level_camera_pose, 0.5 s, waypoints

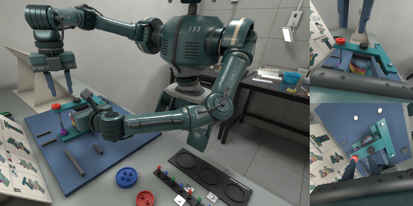R -296 208 473, 0 100 0, 86 0 50, 36. L -249 282 481, -70 17 69, 70 1 71, 51. Base. Camera 1249, 1 46 89, 100 -3 0
R426552368500600500586500550036 L438571370430517569570501571051 B500500500

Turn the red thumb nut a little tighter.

R424553366500600500495500600036 L438571370430517569570500571042
